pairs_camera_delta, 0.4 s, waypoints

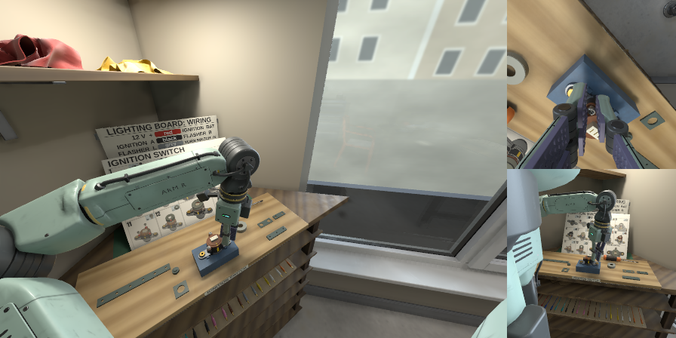R -73 187 466, -17 86 49, -17 46 -87, 9. Base. Camera 485, 0 -88 -47

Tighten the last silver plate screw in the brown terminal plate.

position x=-1 y=+2 z=-3 rotation rx=+0.1 ry=+22.0 rz=+11.6 grip=+4 | base forward=+0 left=+0 turn_left=+0.0
